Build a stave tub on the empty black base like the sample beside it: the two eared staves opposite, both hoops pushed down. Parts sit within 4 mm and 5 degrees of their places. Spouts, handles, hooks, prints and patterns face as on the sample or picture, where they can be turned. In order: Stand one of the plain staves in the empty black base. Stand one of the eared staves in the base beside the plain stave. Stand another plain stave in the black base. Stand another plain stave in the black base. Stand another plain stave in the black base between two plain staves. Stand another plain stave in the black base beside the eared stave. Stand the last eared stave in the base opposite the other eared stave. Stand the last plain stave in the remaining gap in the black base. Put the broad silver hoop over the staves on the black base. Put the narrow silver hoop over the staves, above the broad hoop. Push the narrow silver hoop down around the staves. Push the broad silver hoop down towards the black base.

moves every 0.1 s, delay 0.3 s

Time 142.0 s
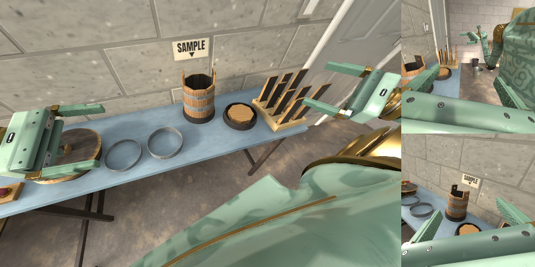C553 R574550331425507566557457570110e585606267 L449552288596507526524519405110e385582211 E470553

hold
R500497499e505496491 L500497499
R501490499e513487477 L501490499e499488498
R502482498e518476470 L501482498e499477497
R501476498e519469471 L501476498e499472497
R501472499e520466475 L500472499e500471499
R500473500e518468480 L500473500e500472500
R500478500e512472484 L500477501e501475499
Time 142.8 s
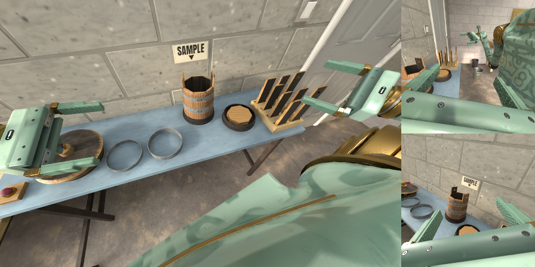C553 R573549333425507565557457570110e591603259 L448551290596507526524519405110e384580212 E470553

R500479500e510473486 L500479501e501476498
R500479500e510473486 L500480500e501476498
R500481500e510473486 L499482500e501477497
R500485500e508474484 L499486500e502479496
R500493501e506480485 L500493500e502486497
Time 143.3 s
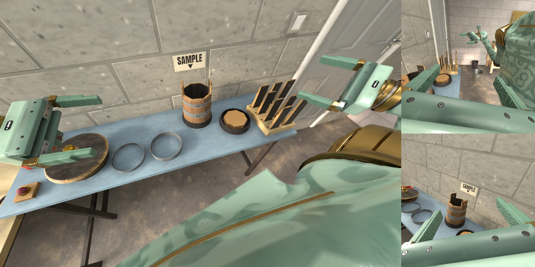C553 R571548336425507565557457570110e597598254 L446550293596507526524519405110e382578215 E470553

Re504491491
hold
hold
hold
hold
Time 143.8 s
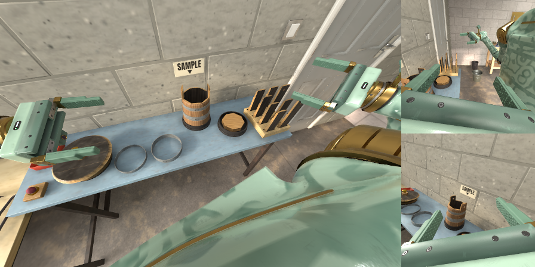C553 R570551338425507565557457570110e599596250 L445552295596507526524518405110e382578215 E470553

L500499500 B500497499
B501491497
B501484494
B501476492
B502469490
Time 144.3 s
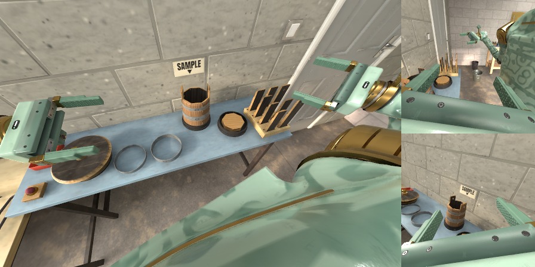C553 R570550338425507565557457570110e600596251 L445552295596507526524519405110e382578216 E470553

B503463488
B503458486
B503453484
B503450482
B503448482
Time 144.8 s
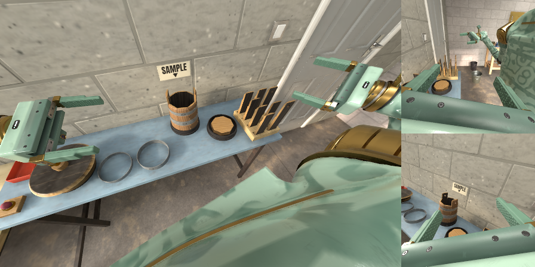C553 R570550338425507565557457570110e600596250 L445552295596507526524519405110e382578216 E470553

B503446482
B503445482
B503446481
B503448482
B503451483
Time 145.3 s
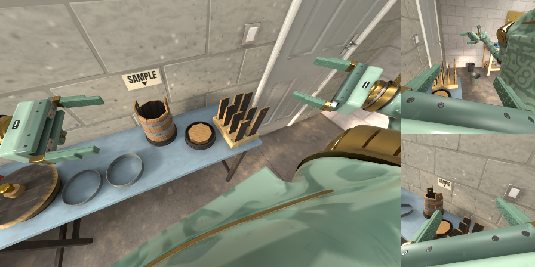C553 R570550338425507565557457570110e600596250 L445552295596507526524519405110e382578216 E470553

B502454485
B502459486
B502464488
B502470490
B502478492
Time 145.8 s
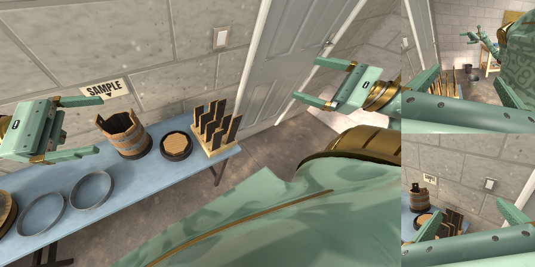C553 R570551338425507565557457570110e599596250 L445552295596508526524519405110e382578215 E470553

B501485494
B501492497
hold
hold
hold
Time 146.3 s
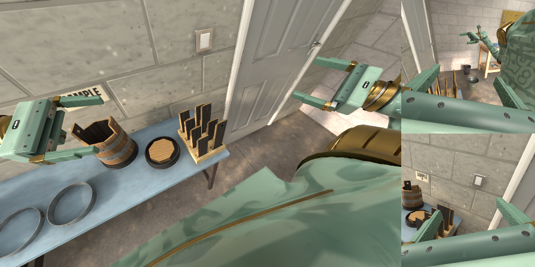C553 R570551338425507565557457570110e599596250 L445552295596508526524519405110e382578215 E470553

hold
hold
hold
hold
R491505504498497499460 L499500495
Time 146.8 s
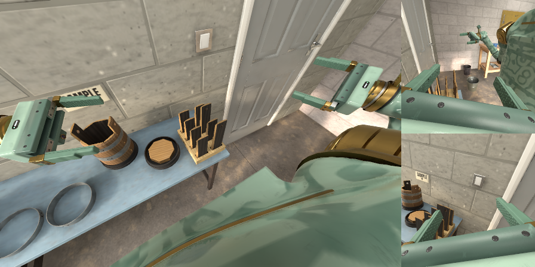C553 R570550338425507565557457570110e599596250 L445552295596508526524519405110e382578216 E470553

R481511509495493498460 L498500491
R471515513493489497460 L496500488
R465518516491487496462 L496500485
R462519518490486494500 L495500482
R461520518491486494500 L495499479
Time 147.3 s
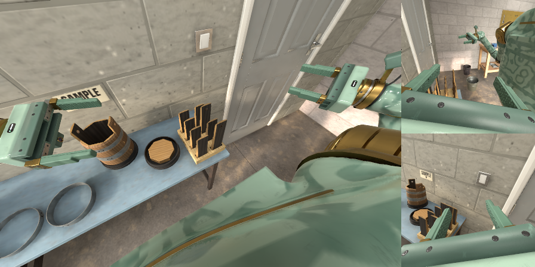C553 R562555342419513557549460578068e602594255 L444552292596508526524519405110e381578212 E470553

R460520518491486493500 L494500477
R461519518491486493500 L493500475
R461518518492485492500 L493499475
R461518518493485492500 L494499476
R461519518493485491500 L495499479
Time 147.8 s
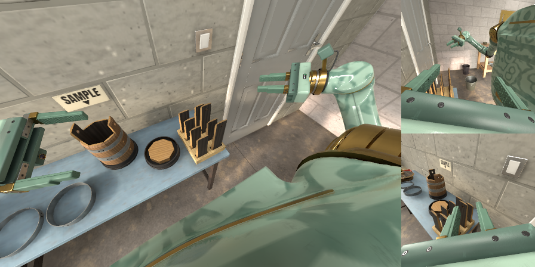C553 R541566351410531530522471593032e610585275 L441552280596508526525519405110e379577200 E470553

R462519518494486491500e492471553 L495500481
R464519517495486491500e485475551 L496500484
R466519516495487491500e477482547 L497500487
R467522517496487490500e467492544 L498500490
R467524517497486490500 L498499492
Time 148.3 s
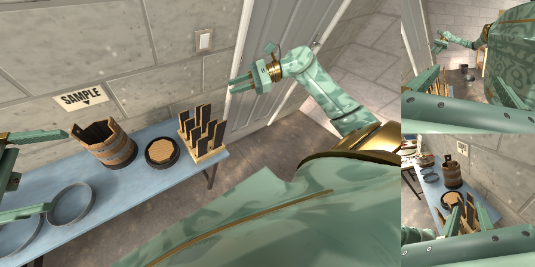C553 R520577360412548500491482598032e608570303 L438552269596508526524519405110e378573187 E470553

R466526516497486490500 L499500495
R465527516498486489500 L499500498
R468527514499486490500
R472525512499487490500
R479520509500490492500
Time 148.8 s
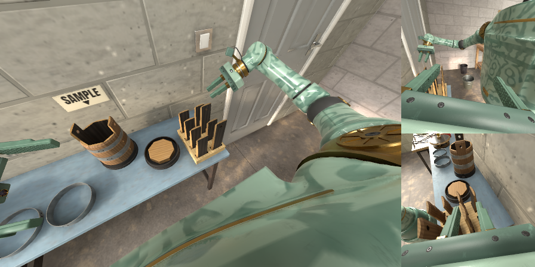C553 R503591369426562475464494593032e584568324 L438552266596507526524519405110e378571183 E470553

R485514506501493494500
R493508503
R498502501500499499500
R500500500
hold
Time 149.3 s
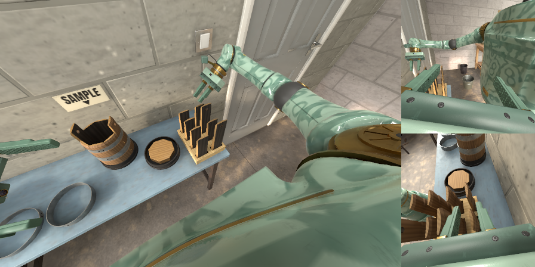C553 R493601374439571464448500586032e565565333 L438552266596507526524519405110e379571183 E470553

R500500500
R501507500501501500500
R502517500
R502524500500501499500
R501528500500501499500
R500525500
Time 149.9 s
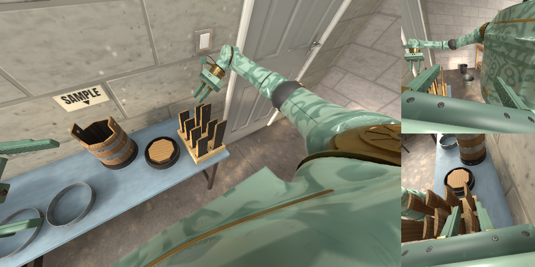C553 R493603374439571464449500586032e565566332 L437552266596507526524519405110e379571183 E470553

R500519499
R501510500
R500504500
hold
R500500499500500500477
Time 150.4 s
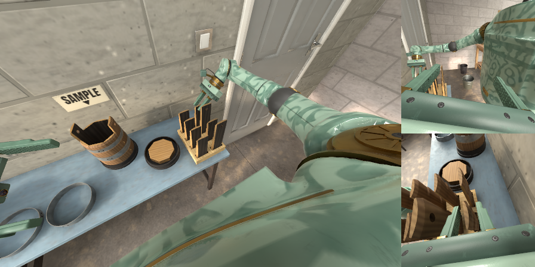C553 R493616374440571464449500586032e563569331 L437552266596507526524519405110e378571183 E470553

hold
hold
hold
R500499500
R500490500500500500497
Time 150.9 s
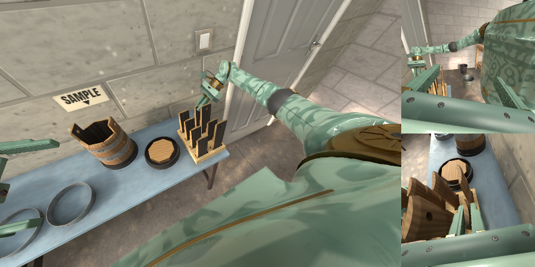C553 R493616374440571465449500586012e562570331 L437552266596507526524519405110e378571183 E470553

R500480499500500500505
R500475500500502500500
R498474501500503500500
R488477505500507500500e498499501
R477481510500511500500
R465486513500515501500
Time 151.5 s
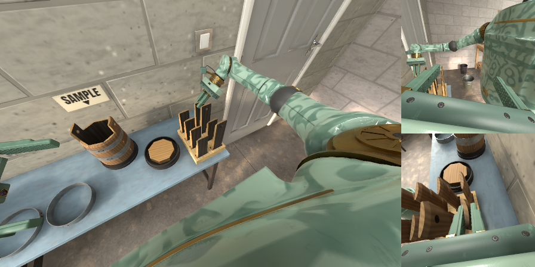C553 R493608374439572466451500587012e565567332 L437552266596507526524519405110e378571183 E470553

R458489514500518501500
R455494505500519500500
R455498496500519500500
R457504485500520500500
R461506476500520500500e492527485
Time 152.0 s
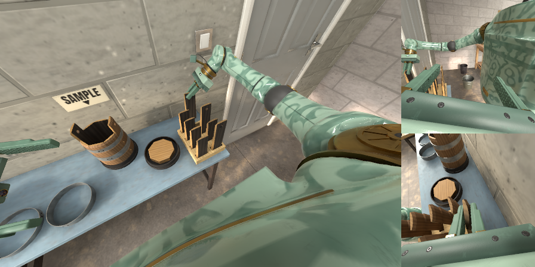C553 R477600379432571482474500597012e557569332 L438552266596507526524519405110e379571183 E470553

R469507469500520500500e496529483
R475506464500519500500e499526483
R483504461500518500500e501523483
R490502462500518501500e504516486
R496501468500515501500e507508493
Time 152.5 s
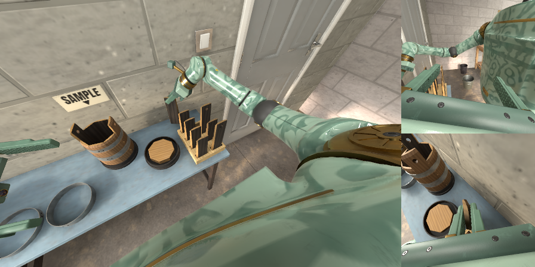C553 R456603368431572507510500599012e553582325 L438552266596507526524519405110e379571183 E470553

R500500476499510501500e507500499
R501500486499506500500e505498502
hold
hold
hold
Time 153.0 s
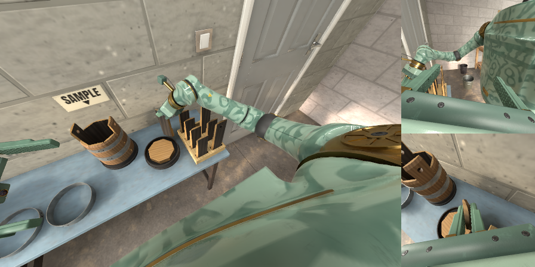C553 R452604351433570525535500594012e556586321 L437552266596507526524519405110e378572183 E470553

hold
R500500499
R498503498
R497504497
R498504497
R499504498
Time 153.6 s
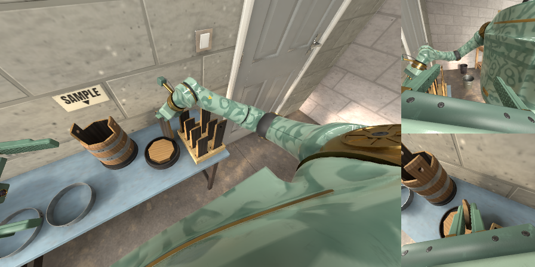C553 R452604351434571526536500593012e556586321 L437552266596507526524519405110e378571183 E470553

R499504498500500499500
R499505498
R499505499
R500505500
R500505500
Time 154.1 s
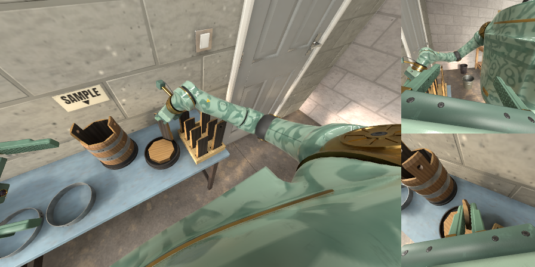C553 R451606350435571526536500593012e555587320 L437552266596507526524519405110e378571183 E470553

R500505500
R500505499
R500504499
R501504500
R501505500
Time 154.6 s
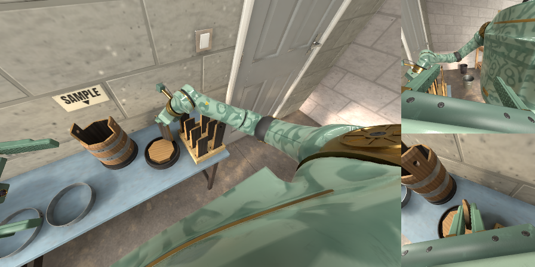C553 R451610350435571526536500593012e555588319 L438552266596507526524519405110e378571183 E470553

R500505500
R500505499
R500505499
R500505500
R500505500
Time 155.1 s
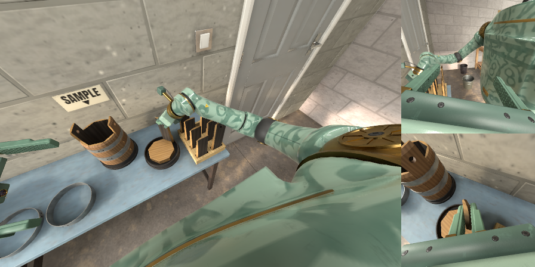C553 R451612350435571526536500593012e555590318 L437552266596507526524519405110e378571183 E470553

hold
R500499500
hold
R500499500
hold
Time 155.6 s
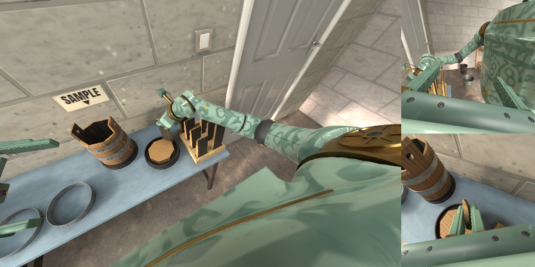C553 R451614350434571526536499593012e555590318 L437552266596507526524519405110e378571184 E470553

hold
hold
R500500500500500500520
hold
hold
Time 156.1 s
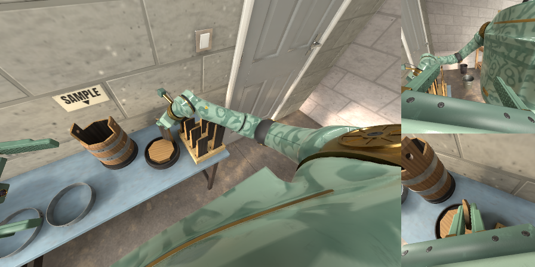C553 R451614350435571526536500593012e555590318 L438552266596507526524519405110e378571183 E470553

hold
R501495499
R501484499
R503475500500497500500
R508472501499491498500
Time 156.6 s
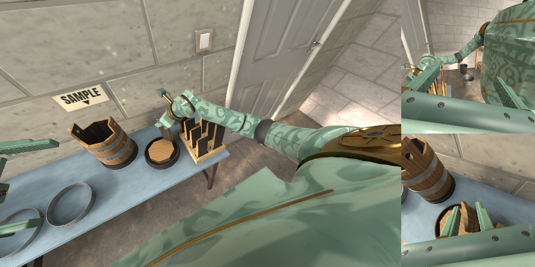C553 R451613350435571526536500593032e555590318 L438552266596507526524519405110e378571183 E470553

R516473502499485497500
R527478505499482496500
R535484507499481496500
R539488509499481496500
R540491509499481496500
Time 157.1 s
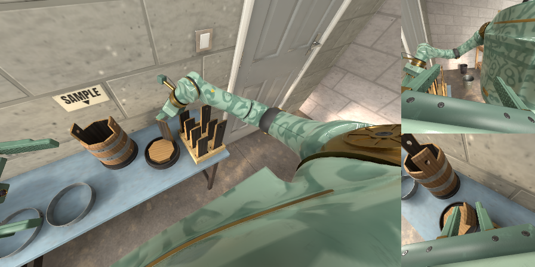C553 R458600351434574513518499598032e561580325 L438552266596507526524519405110e379571183 E470553

R541491509500480496500
R541491509500480496500
R541493509500481496500
R542495510501481496500
R542496510501481496500
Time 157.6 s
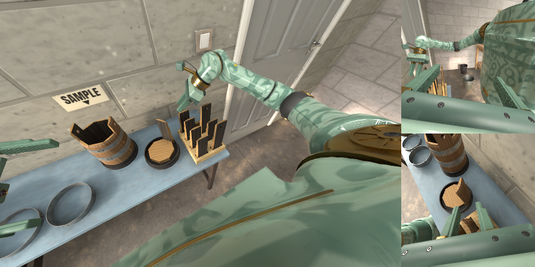C553 R479595356440579490483499599032e574568329 L437552266596507526524519405110e378571183 E470553

R538496510501483496500
R529497508501487497500
R520498505501491498500
R510499502500495499500
R503499500500498499500
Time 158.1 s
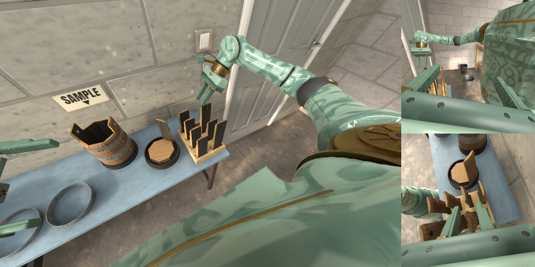C553 R499593361451583474454500589032e581558330 L437552266596507526524519405110e378571183 E470553

hold
hold
hold
R499508500
R498516499
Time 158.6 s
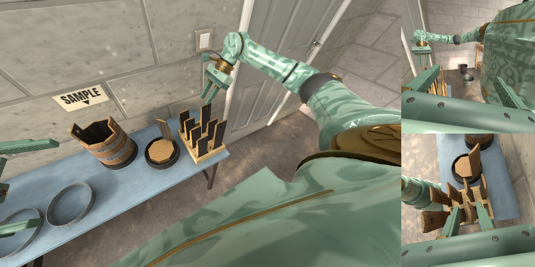C553 R502593362453584472449500586032e581557330 L438552266596507526524519405110e378571183 E470553

R499520499
R500521499501500500500
R500519500e498511497
R500515500
R500508500
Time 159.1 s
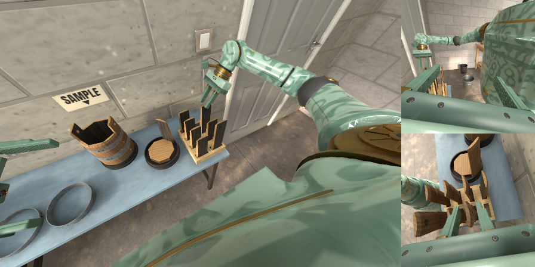C553 R501601362453584473449500586032e581560329 L437552266596507526524519405110e378571183 E470553

hold
hold
R500500499500501500477
hold
hold
hold
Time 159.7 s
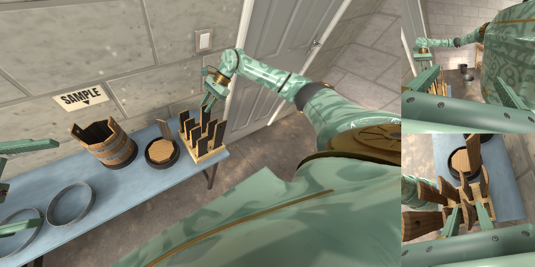C553 R501605362453584473449499586032e581563329 L437552266596507526524519405110e378571183 E470553

R500493500
R500483500500500500497
R500472500500502500505
R500463501500507500500
R499458502500512500500
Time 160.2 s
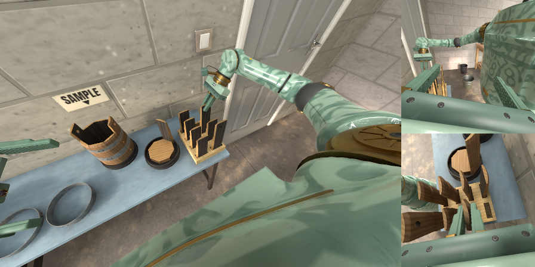C553 R501603362453584473450500587012e581561329 L437552266596507526524519405110e378571183 E470553

R496457504500516500500
R495457505500518500500
R494457505500518500500
R493458503500518500500
R491459499500519500500
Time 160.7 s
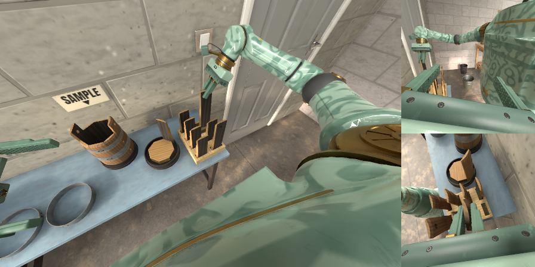C553 R500583363449584483468500595012e583554330 L437552266596507526524519405110e378571183 E470553

R487463493500519500500
R483467485500519500500
R480475478500518500500e487498506
R478483472500519501500
R478491469500519501500
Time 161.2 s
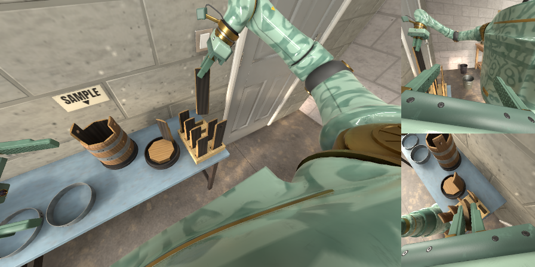C553 R494562362446584502503500600012e580548333 L437552266596507526524519405110e378571183 E470553

R479497467500519500500
R478504467499518500500
R477510469499518500500
R478517475500519500500
R479525481500519500500e473499505
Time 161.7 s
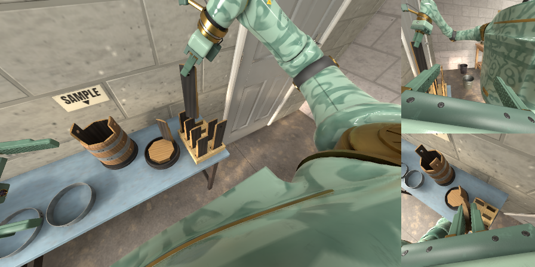C553 R483556347450584521537499593012e570548336 L438552266596507526524519405110e378571183 E470553

R481532488500519500500e478496504
R484536495500519500500e480496503
R487538502499519500500e482498502
R490539506499519500500e483498501
R492538509500518500500e483492501
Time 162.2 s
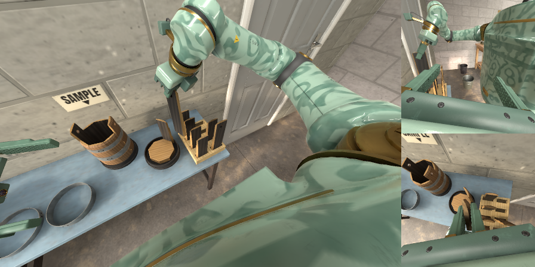C553 R471569336460584537567499574012e556547339 L438552266596507526524519405110e378571183 E470553

R494536511500517500500e483488501
R495531510500515500500e484489501
R497523508500512500500e486493500
R499513505500507500500e491496500
R500505502499503500500
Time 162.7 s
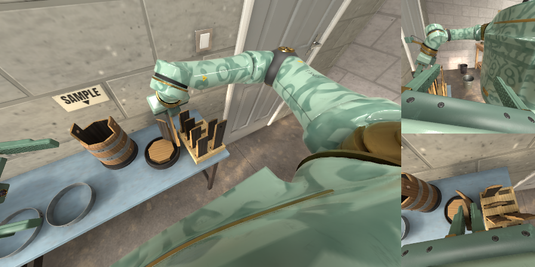C553 R466589340473584548587500548012e547543339 L438552266596507526524519405110e378571183 E470553

R501500500
hold
hold
hold
hold
